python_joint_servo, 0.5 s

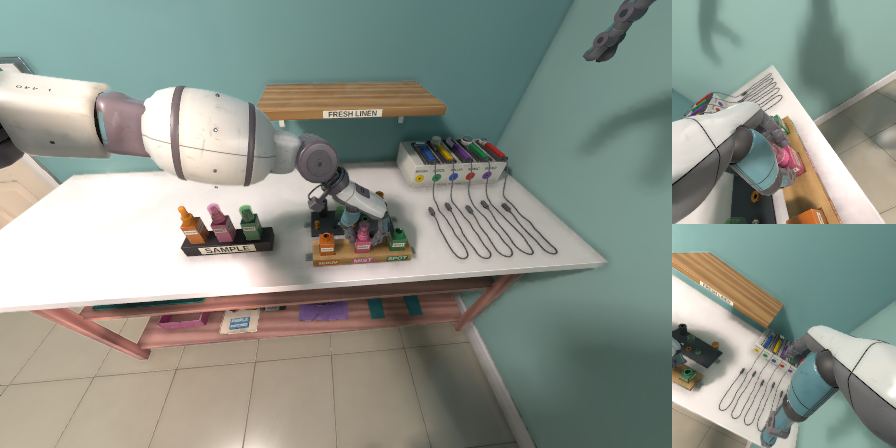R joints 46 108 14 115 102 -76 29, 557 -464 463, 0 0 -100, 100 0 0, 119, tips 21 -14 152, 30 130 154, 6 130 155. L joints 131 27 -113 108 108 -35 -21, 612 -116 73, 0 0 -100, 1 100 0, 32, tips 21 -32 153, 33 -84 154, 8 -84 154. Torso joints 404. Base. Head -5 45. Camera 228 -8 517, 70 -7 -71, -10 -100 0
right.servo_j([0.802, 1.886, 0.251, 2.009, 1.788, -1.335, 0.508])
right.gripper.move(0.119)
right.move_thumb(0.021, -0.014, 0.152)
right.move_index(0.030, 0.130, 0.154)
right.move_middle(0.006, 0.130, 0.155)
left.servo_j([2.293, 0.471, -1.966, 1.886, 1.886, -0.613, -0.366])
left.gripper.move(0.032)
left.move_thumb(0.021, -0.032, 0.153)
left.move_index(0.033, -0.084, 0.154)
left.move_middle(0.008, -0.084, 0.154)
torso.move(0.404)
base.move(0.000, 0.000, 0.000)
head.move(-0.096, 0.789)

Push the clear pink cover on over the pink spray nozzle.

left.servo_j([2.288, 0.472, -1.964, 1.885, 1.880, -0.611, -0.364])
left.gripper.move(0.035)
left.move_thumb(0.021, -0.031, 0.153)
left.move_index(0.033, -0.085, 0.154)
left.move_middle(0.008, -0.085, 0.154)
